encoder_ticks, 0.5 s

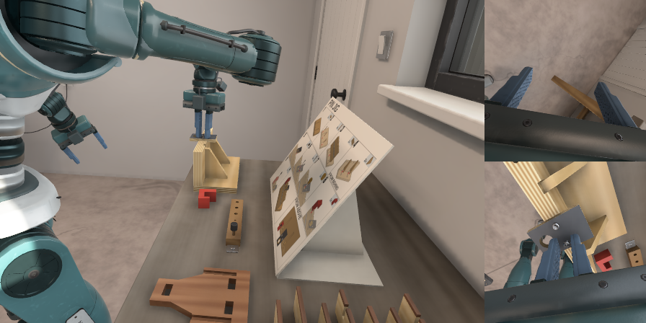R joints 79 21 -89 88 82 -89 -135, 464 -55 977, -5 -1 -100, 37 -93 -1, 17. L joints -8 76 -45 135 7 -61 145, 299 316 861, 49 9 -87, 83 -36 43, 88. Torso joints 486. Base. Camera -146 -682 1240, 73 57 -37, 63 -78 5
2944,2289,1041,3051,2983,1040,516,17,1958,2912,1538,3580,2125,1351,3701,88,486,0,0,2048

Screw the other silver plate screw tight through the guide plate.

2947,2300,1035,3083,2958,1051,514,15,1958,2912,1538,3580,2125,1350,3701,88,486,0,0,2048
